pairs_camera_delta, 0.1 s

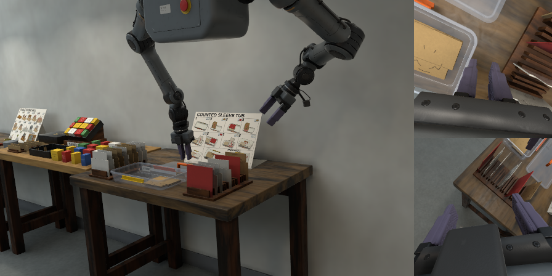R 233 -86 1716, -61 73 30, -16 -48 86, 94. L -96 86 2034, 16 94 31, 90 -1 -43, 22. Base. Camera 1398, -6 -98 -19

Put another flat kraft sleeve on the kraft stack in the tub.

R: position x=+0 y=+0 z=+0 | L: position x=+52 y=-23 z=-1 rotation rx=+1.1 ry=+22.7 rz=+8.9 | base forward=+0 left=+0 turn_left=+0.0
